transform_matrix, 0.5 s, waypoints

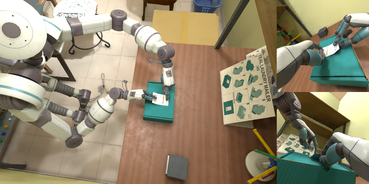R 763 -18 867, 89 1 -46, 45 -26 85, 0, tips 22 47 153, 26 62 154, 9 56 79. L 842 64 853, 4 -13 -99, -35 92 -14, 0, tips 44 -96 117, 40 -136 150, 8 -50 80. Base. Camera 750 -447 1881, -8 41 -91, 99 12 -3
right matrix: 0.109 0.451 0.886 0.763 0.966 -0.259 0.013 -0.018 0.235 0.854 -0.463 0.867; gripper: 0.000; thumb: 0.022 0.047 0.153; index: 0.026 0.062 0.154; middle: 0.009 0.056 0.079
left matrix: -0.934 -0.354 0.042 0.842 -0.357 0.925 -0.132 0.064 0.008 -0.138 -0.990 0.853; gripper: 0.000; thumb: 0.044 -0.096 0.117; index: 0.040 -0.136 0.150; middle: 0.008 -0.050 0.080
base: 0.000 0.000 0.000

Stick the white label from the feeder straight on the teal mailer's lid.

right matrix: 0.109 0.451 0.886 0.763 0.966 -0.259 0.013 -0.018 0.235 0.854 -0.464 0.867; thumb: 0.024 0.056 0.150; index: 0.026 0.057 0.153
left matrix: -0.934 -0.355 0.044 0.842 -0.357 0.924 -0.135 0.063 0.007 -0.142 -0.990 0.825
